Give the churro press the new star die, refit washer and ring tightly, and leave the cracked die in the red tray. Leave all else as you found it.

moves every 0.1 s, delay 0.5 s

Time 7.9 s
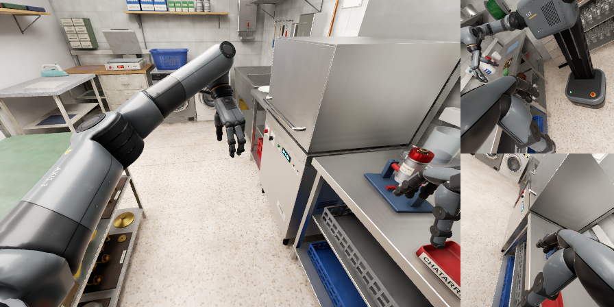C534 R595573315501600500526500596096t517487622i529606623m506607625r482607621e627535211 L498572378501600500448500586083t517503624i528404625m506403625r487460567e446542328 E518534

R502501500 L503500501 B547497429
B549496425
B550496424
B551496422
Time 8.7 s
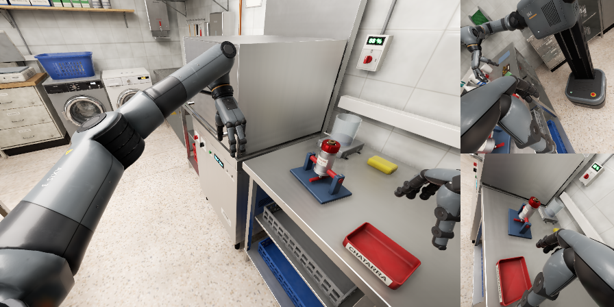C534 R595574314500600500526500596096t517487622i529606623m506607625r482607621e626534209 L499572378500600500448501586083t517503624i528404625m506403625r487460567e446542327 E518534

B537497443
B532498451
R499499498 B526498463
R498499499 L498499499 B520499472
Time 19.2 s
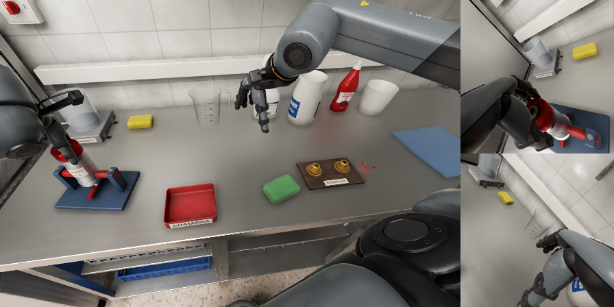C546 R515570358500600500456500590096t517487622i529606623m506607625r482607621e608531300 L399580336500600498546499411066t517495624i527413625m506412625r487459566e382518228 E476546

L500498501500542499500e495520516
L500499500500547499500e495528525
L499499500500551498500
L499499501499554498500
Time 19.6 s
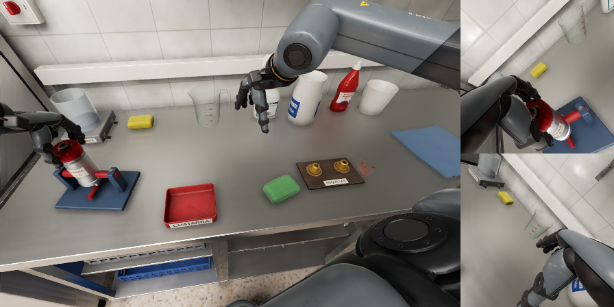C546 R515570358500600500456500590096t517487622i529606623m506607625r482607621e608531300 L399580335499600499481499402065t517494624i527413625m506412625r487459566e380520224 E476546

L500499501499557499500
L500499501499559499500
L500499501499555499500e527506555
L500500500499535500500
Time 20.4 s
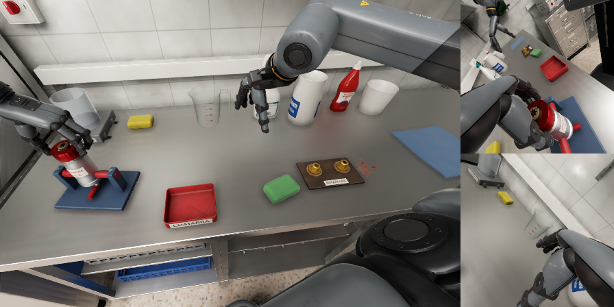C546 R515570358500600500456500590096t517487622i529606623m506607625r482607621e608531300 L399580336500600501400500506065t517494624i527413625m506412625r487459566e387536257 E476546

hold
hold
hold
L499500499500498500500t500495500i499506500m500506500
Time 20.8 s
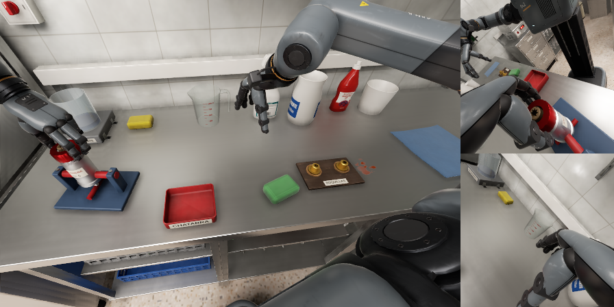C546 R515570358500600500456500590096t517487622i529606623m506607625r482607621e608531300 L399580336500600500404500526065t517494624i527413625m506412625r487459566e388536260 E476546

L499500500500496500500t500490500i499511500m500511500
L500500500500492500500t500489500i499512500m500512500
L501500500500485501500t500490500i500504500m500505500e492496485
L500500500500467501500t500492500i500503500m500503499r500500499
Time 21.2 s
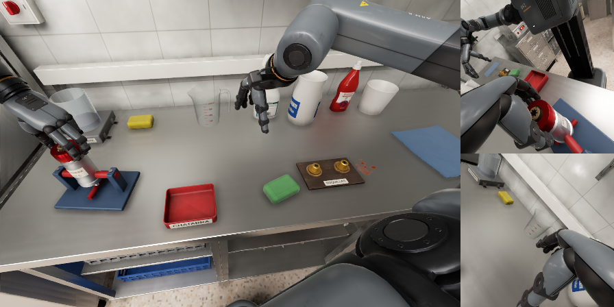C546 R515570358500600500456500590096t517487622i529606623m506607625r482607621e607531300 L399580336500600500404500526065t517494624i527413625m506412625r487459566e388536260 E476546

L500500500500450501500t501482498i500507499m500507498r500500497e479489452
L500501499501443500500t502473495i499512498m500512496
L501501499501443500500r500500497e487483447
L501501499501447500500t502473495i499515498m500515497r500500497
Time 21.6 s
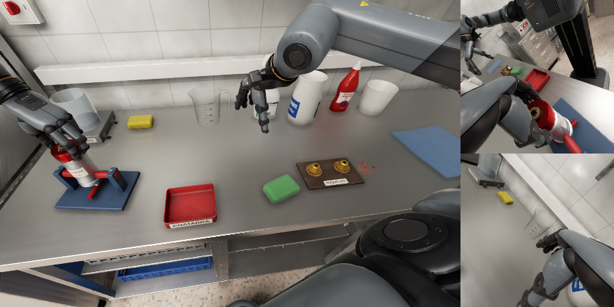C546 R515570358500600500456500590096t517487622i529606623m506607625r482607621e607531300 L399580336500600499401500517053t517489624i527420625m506420625r487459566e386535256 E476546

L501501500501452501500m500515497e499482466
L501501500500456501500t503473495r500500497
L500501500500457500500
L500501500501458500500t504473495i499514498r500499497
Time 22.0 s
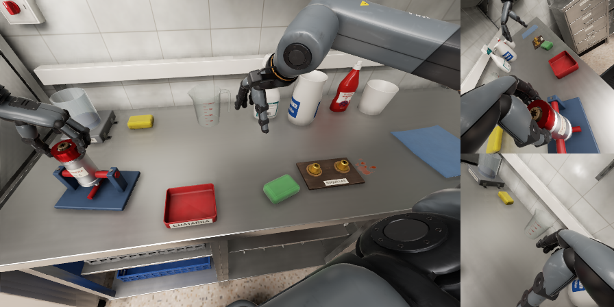C546 R515570358500600500456500590096t517487622i529606623m506607625r482607621e608531300 L399580336499600499421499438051t516487624i527420625m506419624r487459563e379529236 E476546

L500501499501457501500
L500500499500455502500
L500500500499452501500t505474495r500499498e504494519
L500500500500448501500
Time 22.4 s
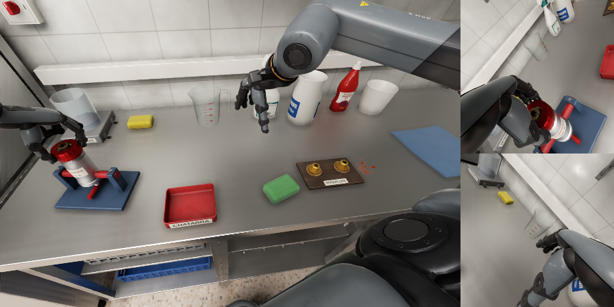C546 R515570358500600500456500590096t517487622i529606623m506607625r482607621e607531300 L398579336500600499478499402051t515487624i526421625m506420625r487459560e379523224 E476546

L500500499500444502500
L500499500499442502500e516492548
L499499500499442502500e523488551
L499499500499441502500
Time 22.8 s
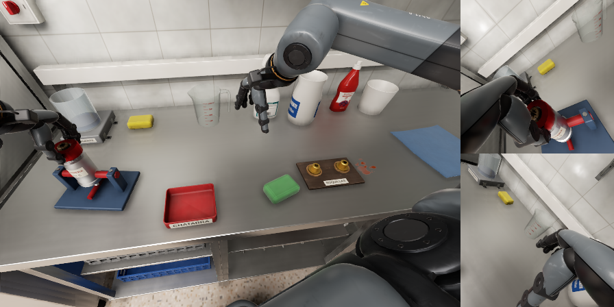C546 R515570358500600500456500590096t517487622i529606623m506607625r482607621e608531300 L399579336501600500535500406051t516487624i527420625m506419625r487458558e380522227 E476546

L499499500499441502500e529493547
L499500499498442501500t501473495e539482544
L500499499498448502500e544476537
L500499499499469502500
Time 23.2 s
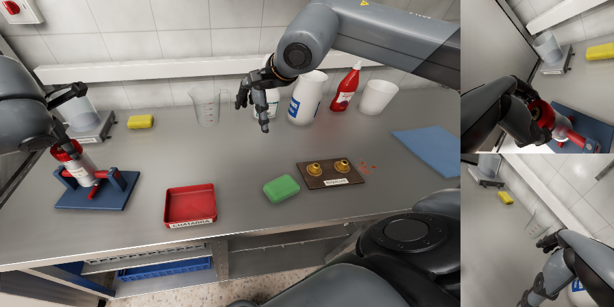C546 R515569358500600500456500590096t517487622i529606623m506607625r482607621e608531300 L399579336501600500593499463051t518487624i527420625m506420625r486458556e386518245 E476546

L500499499499489501500
Le504498503
L500499499
hold
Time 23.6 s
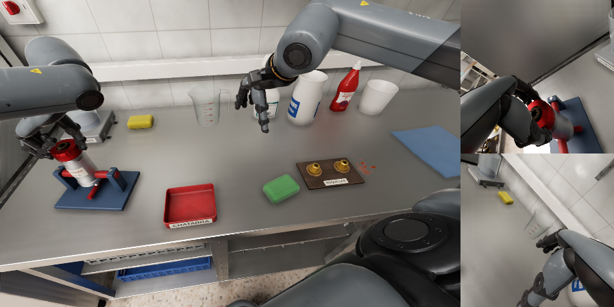C546 R515570358500600500456500590096t517487622i529606623m506607625r482607621e607531300 L399579336501600500584499555051t518488624i526421625m506420625r486458556e401512263 E476546

Lt502481498i499510499m500510498
L500499499500502500500t500494500i500503500m500503500
L500499499500503500500t500501500i500499500m500499500e503494498
L500499499500506501500t500501500i500499500m500499500e505491498
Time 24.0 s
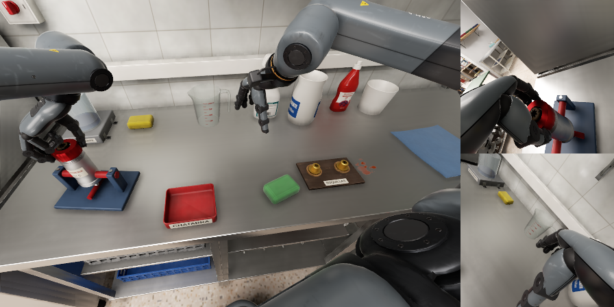C546 R515570358500600500456500590096t517487622i529606623m506607625r482607621e608531300 L399579336501600500578500563051t517488624i526421625m506420625r486458556e404511265 E476546

L500500499500513501500t500501500i500498500m500498500
L500500499500532500500t499502500i500498500m500497500e490490480
L500501499500550499500t499505500i501494500m500494500r500501502
L500500499500557499500i501494500r500501505
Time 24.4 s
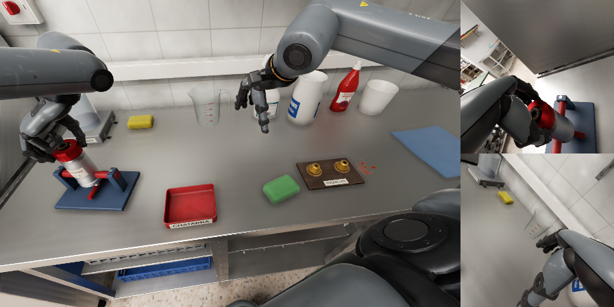C546 R515570358500600500456500590096t517487622i529606623m506607625r482607621e608531300 L399579336501600500579499562053t517489624i527420625m506420625r486458556e404510264 E476546

L501499499500559499500t500502500r500502508
L501500499500559499500i500499500
L501501500500559498500t500499500r500501505
L501501500500559498500r500500503e479514454
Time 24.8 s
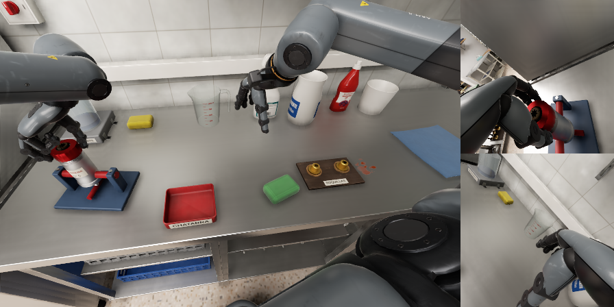C546 R515570358500600500456500590096t517487622i529606623m506607625r482607621e607531300 L398579336500600500595500531058t517492624i527418625m506417625r486458556e400506256 E476546

L501500500501558498500
L501499500501551499500
L499499500501544499500
L499500500501541498500
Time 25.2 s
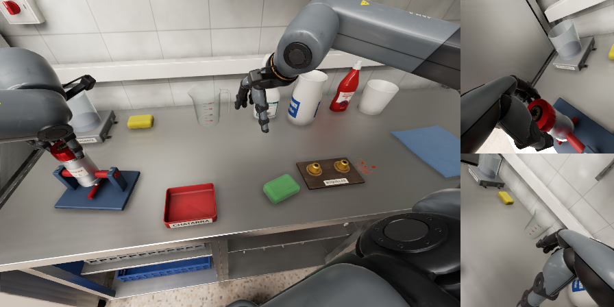C546 R515569358500600500456500590096t517487622i529606623m506607625r482607621e608531300 L399579336500600499584500446065t517495624i527413625m506413625r487460564e387510236 E476546

L499500501500539498500
L499499501500538499500e495513508
L500499500500539499500e492523513
L500499500500544499500e491532522
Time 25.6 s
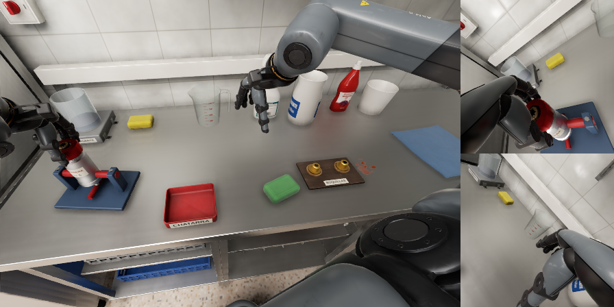C546 R515569358500600500456500590096t517487622i529606623m506607625r482607621e608531300 L399579336499600499519499402065t517494624i527413625m506413625r487460566e383514225 E476546

L499499500500549499500
L499500500499554498500
L500499501499557498500
L500499501499559499500
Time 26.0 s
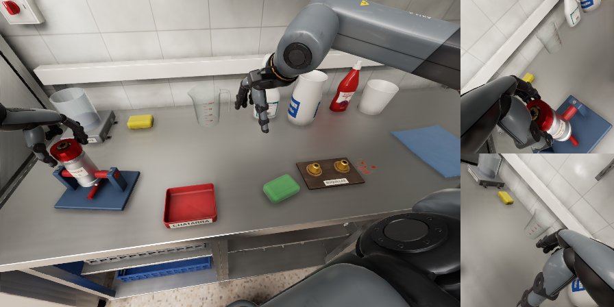C546 R515570358500600500456500590096t517487622i529606623m506607625r482607621e607531300 L399579336499600500455499411065t517494624i527413625m506413625r487460566e380520227 E476546

L500499501499558499500
L500500500499539499500e521505539
L500500500499515500500
L499499499499503501500
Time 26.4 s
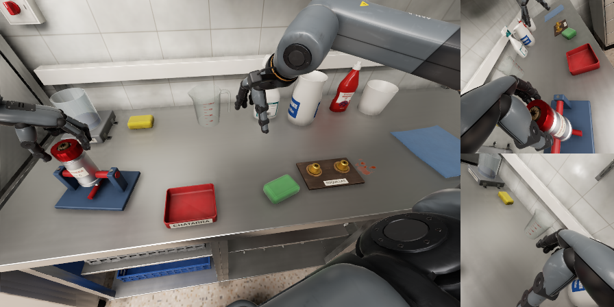C546 R515570358500600500456500590096t517487622i529606623m506607625r482607621e608531300 L399580336499600500409499459065t517494624i527413625m506413625r487460566e382531244 E476546

hold
Li500501500m500502500
L500500500500498500500t500494500i499506500m500507500
L501500500500497500500t500489500i499511500m500512500
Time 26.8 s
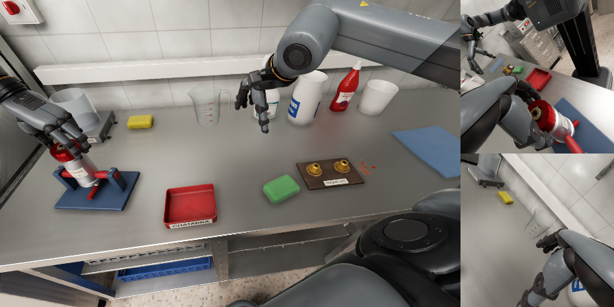C546 R515570358500600500456500590096t517487622i529606623m506607625r482607621e607531300 L399580336501600501403500526065t517494624i527413625m506413625r487460566e388534259 E476546

L500500499500493500500i499511500m500513500
L500500499500487500500t500502500i500504500m500502499
L500500499500471501500t501492499m500503498r500500499
L500500500500453501500t502481498i500506499m500508497r500500497e480489456
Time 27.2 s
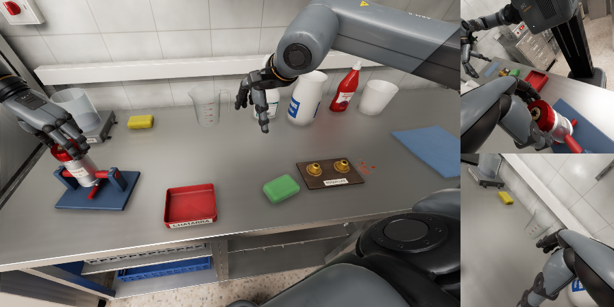C546 R515570358500600500456500590096t517487622i529606623m506607625r482607621e608531300 L399580336500600500403500526062t517493624i527415625m506415625r487460566e389534259 E476546

L500500499500443500500t503471495i499510498m500512497
L500500498501442500500t503473496i499511498r500500497
L501500498501446500500t503472495i499514498m500515497r500500497
L502500499501451500500e498481463
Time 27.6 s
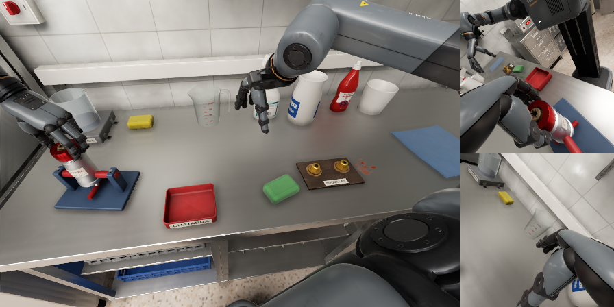C546 R515570358500600500456500590096t517487622i529606623m506607625r482607621e607531300 L399580336499600500400499502054t516491624i527420625m506421625r487460566e385533253 E476546

L501501499500454500500t504473495r500500497
L501501499500456500500
L501501499501458501500r500499497
L501500499501457501500
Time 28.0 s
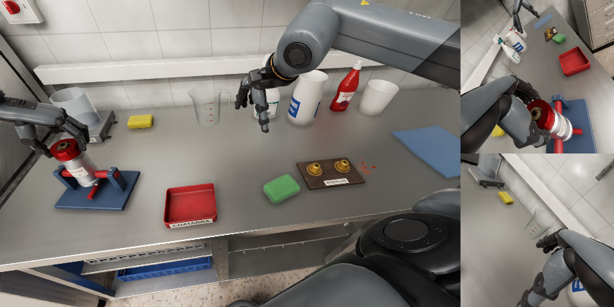C546 R515569358500600500456500590096t517487622i529606623m506607625r482607621e608531300 L398579336499600499425499434051t515488624i527420625m506420625r487460563e379527232 E476546

L502500499500455500500e502495505
L502500499500453500500t504473495r500499498
L501500499500449501500
L501500500500444502500e510492538
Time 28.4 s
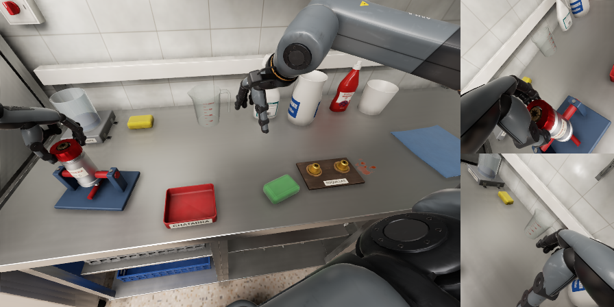C546 R515570358500600500456500590096t517487622i529606623m506607625r482607621e607531300 L398579336500600499483499402051t515488624i527420625m506421625r487460560e379522223 E476546

L501500500500442502500
L500500500500442501500e522488550
L500499500499441501500
L500499500499441502500e528496548
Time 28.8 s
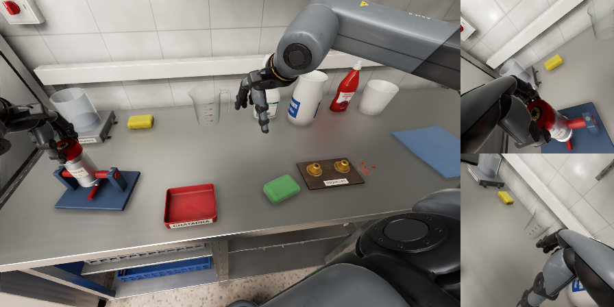C546 R515570358500600500456500590096t517487622i529606623m506607625r482607621e608531300 L399579336501600500549499413051t516487624i527420625m506420625r487458557e381521229 E476546

L500500501499442502500e535490545
L499500500499445502500e543480539
L499499500499463502500e532485525
L500499500499485501500
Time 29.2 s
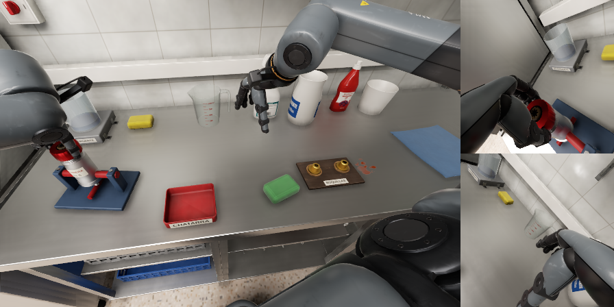C546 R515570358500600500456500590096t517487622i529606623m506607625r482607621e607531300 L399579336501600501598499480051t516488624i527420625m506421625r487458556e389517249 E476546

hold
hold
L499499500500501501500t503478497i499511499m500512497r500499500e503496500
L499500500500503501500t501491500i500504500m500505499e504493499
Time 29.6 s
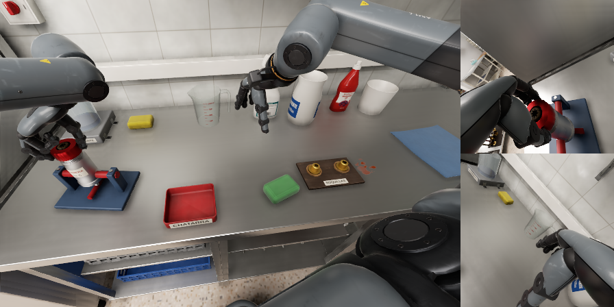C546 R515570358500600500456500590096t517487622i529606623m506607625r482607621e607531300 L399579336500600500580500561051t516488624i527420625m506421625r487458556e402511264 E476546

L499500500500505501500t500501500i500499500m500499500r500501500e504493498
L499500500500511500500i500499500r500501500
L499500500500530499500t500501500i500498500m500498500e491490482
L500501500500549499500t500501500i500498500m500498500
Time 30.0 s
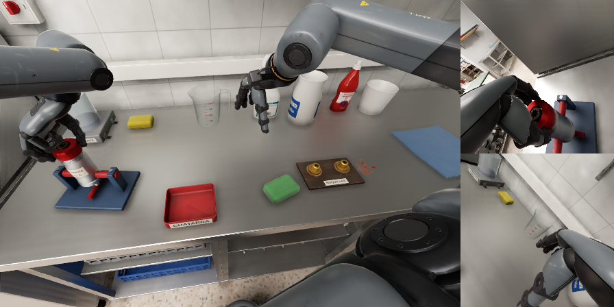C546 R515570358500600500456500590096t517487622i529606623m506607625r482607621e608531300 L399579336500600500578500562051t516488624i527420625m506421625r486458556e404510265 E476546

L501500498500557500500t500504500i500495500m500494500r500500501
L501499498500558499500t500505500i500495500m500494500r500501505
L501500499500559499500t500503500
L501502500501559499500m500498499r500501505
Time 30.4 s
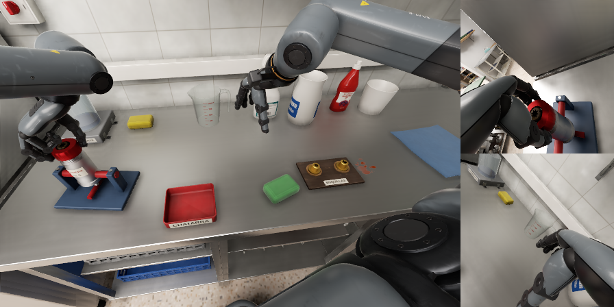C546 R515570358500600500456500590096t517487622i529606623m506607625r482607621e608531300 L399579336500600500591500542055t516490624i527419625m506419625r487458556e403507260 E476546

L501501500500559498500t500499500r500501506e478514453
L501500499500558498500
L501499499501551498500
L500500500501544498500
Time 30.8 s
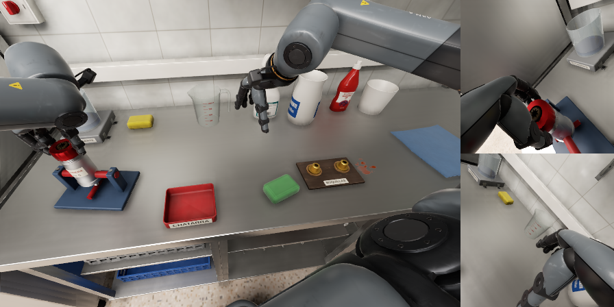C546 R515569358500600500456500590096t517487622i529606623m506607625r482607621e607531300 L399578336500600499591500458065t516495624i527413625m506413625r487459560e391507242 E476546

L499500501500541499500e498503494
L499500501500539499500r500500501
L499499501500538499500e494515507
L499499500500539499500e491524512
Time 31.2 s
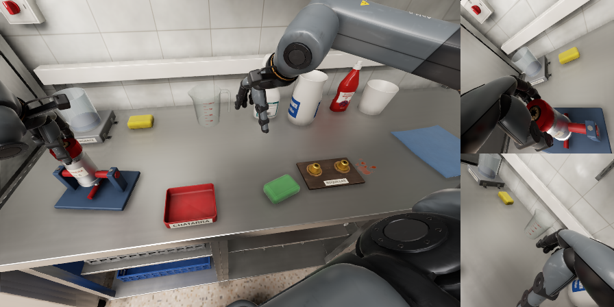C546 R515570358500600500456500590096t517487622i529606623m506607625r482607621e608531300 L399579336500600499537499407065t517494624i527413625m506412624r487460566e383513226 E476546

L499499499500544499500e491531521
L500499500500549498500e495531531
L500500500499554498500
L500500501499557499500
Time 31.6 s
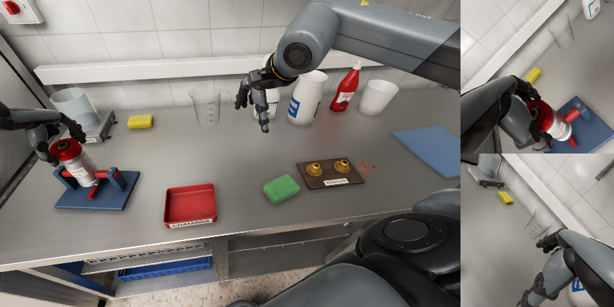C546 R515570358500600500456500590096t517487622i529606623m506607625r482607621e607531300 L399579336499600499477499403065t517494624i527413625m506412624r487460567e382517225 E476546

L500500501499558499500
L500500500499558499500e525512557
L500499500498542499500
L500499500498518500500
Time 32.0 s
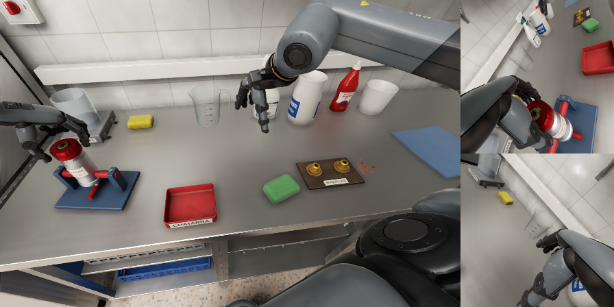C546 R515569358500600500456500590096t517487622i529606623m506607625r482607621e608531300 L399579336499600501415499448065t517494624i527413625m506412624r487460567e380529238 E476546

hold
hold
hold
L500500500
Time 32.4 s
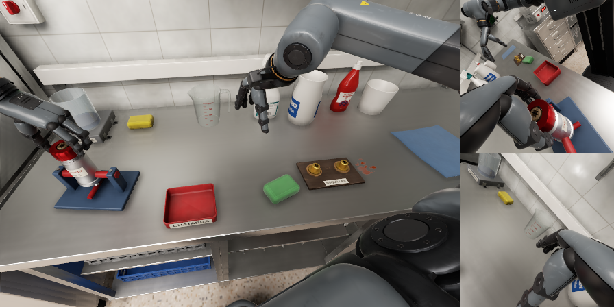C546 R515570358500600500456500590096t517487622i529606623m506607625r482607621e608531300 L399579336501600501402500518065t517494624i527413625m506412624r487460567e388534259 E476546

Lt500496500i500503500m500504500
L500500500500499500500t500491500i499508500m500510500
L500500499500496500500t500489500i499511500m500512500
L500500499500490500500t500489500i499511500m500512500
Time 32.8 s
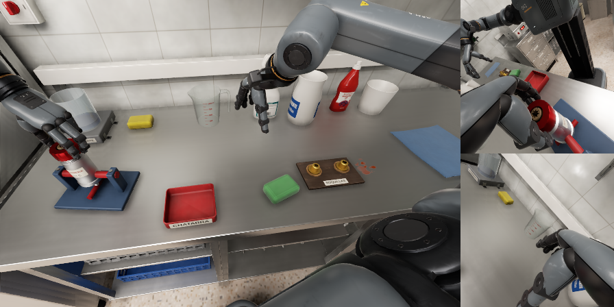C546 R515570358500600500456500590096t517487622i529606623m506607625r482607621e608531300 L399579336500600500403500526065t517494624i527413625m506412624r487460567e389534260 E476546

L500500499500481501500t501499500i500500499m500500499
L500500499500464501500t502488499i500504499m500504499r500499498e483490465
L500501499501449501500t503477497i499509499m500508498r500500497
L500500499501442500500t503472495i499512499m500511497r500500497
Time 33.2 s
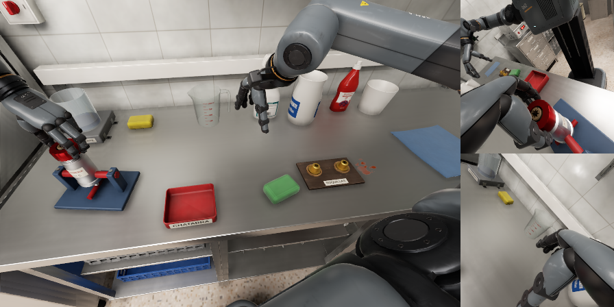C546 R515570358500600500456500590096t517487622i529606623m506607625r482607621e607531300 L399579336500600500403500525055t516489624i527418625m506419625r487460567e388534259 E476546

L501500499501442500500r500500497e488484448
L502501499501448500500t503473495i499515498m500514497r500500497
L502501499501453500500r500500497e500482467
L502501499500455500500t504473495r500500497
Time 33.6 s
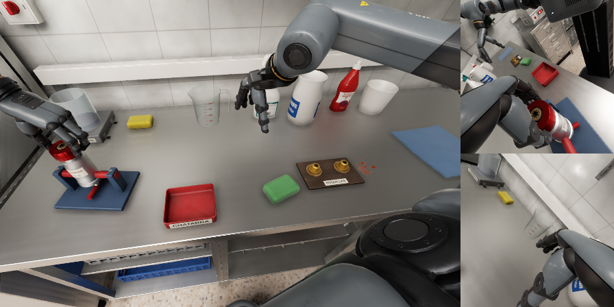C546 R515570358500600500456500590096t517487622i529606623m506607625r482607621e607531300 L399579336499600499401499484052t516489624i527419624m506420624r487460566e382531245 E476546

L502501499500457500500
L502501500500458501500r500499497
L502501500500457501500
L502501500501455501500
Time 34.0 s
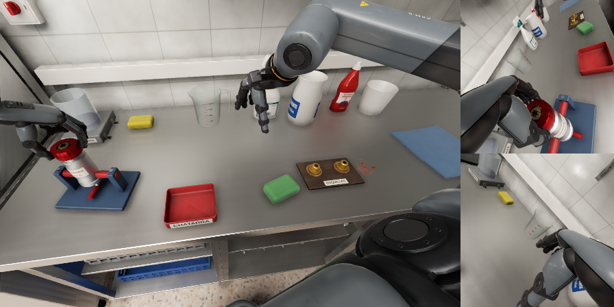C546 R515570358500600500456500590096t517487622i529606623m506607625r482607621e608531300 L398579336499600500444499417051t515487624i527420625m506420624r487460562e379524228 E476546

L501501500500451501500r500499499e504494519
L501500500500447501500
L501500500500443501500
L500500500500442501500e517491548
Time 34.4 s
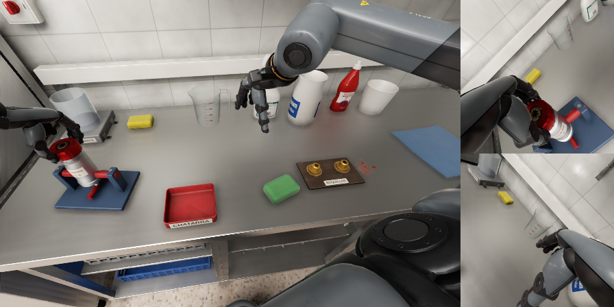C546 R515569358500600500456500590096t517487622i529606623m506607625r482607621e608531300 L399578336500600499505499400051t515487624i527420625m506420624r487459559e380521224 E476546

L500500500499441502500e525487551
L500500500499441502500
L500500501499441502500e530495547
L500500500499442501500e539485543
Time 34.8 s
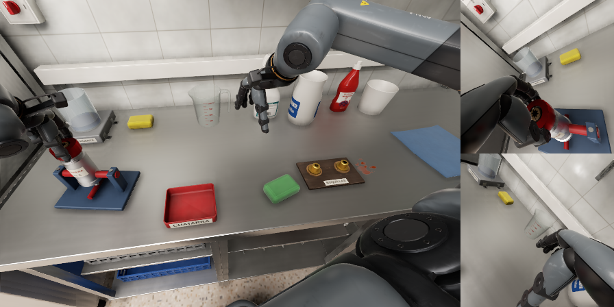C546 R515570358500600500456500590096t517487622i529606623m506607625r482607621e608531300 L399578336501600500579499439051t516487624i527420625m506420624r487458557e383519236 E476546

L500500500499451501500e540481534
L500499500499473502500
hold
hold
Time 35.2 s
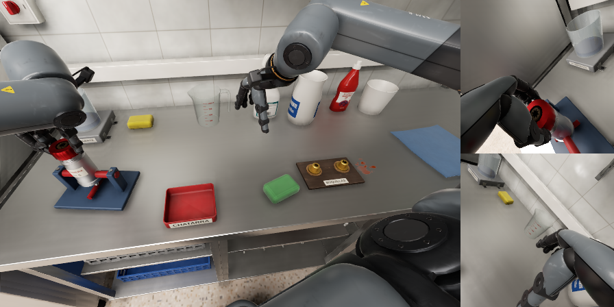C546 R515569358500600500456500590096t517487622i529606623m506607625r482607621e607531300 L399578336501600500598499522051t516487624i527420625m506420625r487458557e393516256 E476546

hold
L499500500499501500500t502483498i499509499m500509498e504496501
L499500500499503500500t500497500i500501500m500501500e505493500
L500500500500505501500t500501500i500499500m500499500e504492498
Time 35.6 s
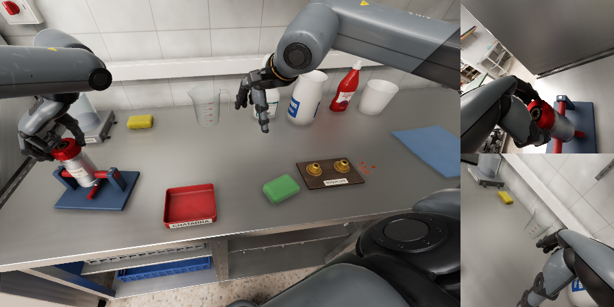C546 R515570358500600500456500590096t517487622i529606623m506607625r482607621e607531300 L399578336500600500578500563051t516487624i527420625m506420625r487458557e403511264 E476546

L500500500500511500500t500501500i500498500m500498500
L499501500500530500500t500502500i500498500m500498500e491490481
L499501500500549499500t500502500i500498500m500498500
L501500498500557499500t500506500i501494500m500494500r500501503
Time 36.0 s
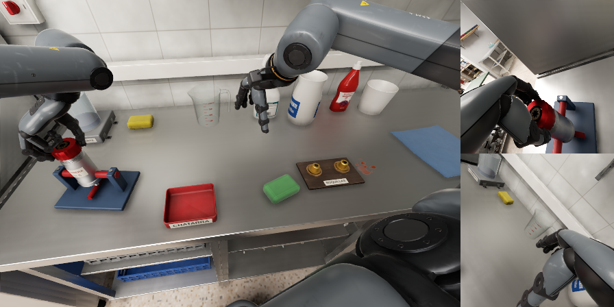C546 R515570358500600500456500590096t517487622i529606623m506607625r482607621e607531300 L399578336500600500579500562051t516488624i527420625m506420625r487458557e404509265 E476546

L501499498500558499500i500496500m500495500r500501505
L501500498500559499500t500503500r500501505
L501501499501559499500t501500500r500501506
L501501500501559498500e478514453
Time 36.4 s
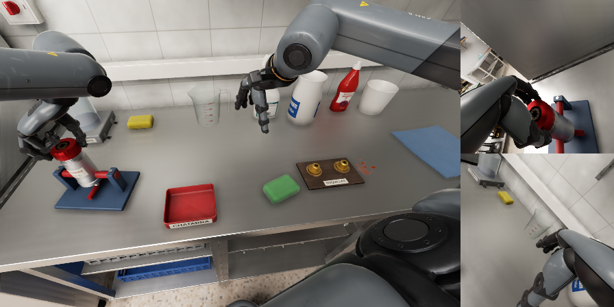C546 R515570358500600500456500590096t517487622i529606623m506607625r482607621e607531300 L399578336500600500595500533057t516490624i527417625m506418625r487458557e400506256 E476546

L501500500500558498500t500499500r500500503
L501499499501551499500t500499500
L499500500501545499500r500500501
L499500500500542498500
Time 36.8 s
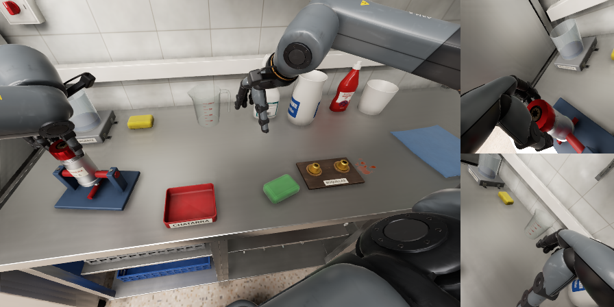C546 R515569358500600500456500590096t517487622i529606623m506607625r482607621e608531300 L399578336500600499585500448066t516495624i527413625m506413625r487459562e388509237 E476546

L499499501500540498500
L500499501500539499500e493517507
L500499500500540499500e491526513
L499500499500545499500e492531522
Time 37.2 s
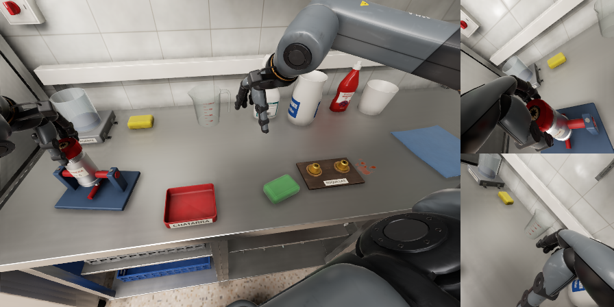C546 R515570358500600500456500590096t517487622i529606623m506607625r482607621e608531300 L399579336499600499521500402065t517494624i527413625m506413625r487460566e383514224 E476546

L499499500500550498500
L499499500499554498500
L500499501499557499500
L501500501499559499500
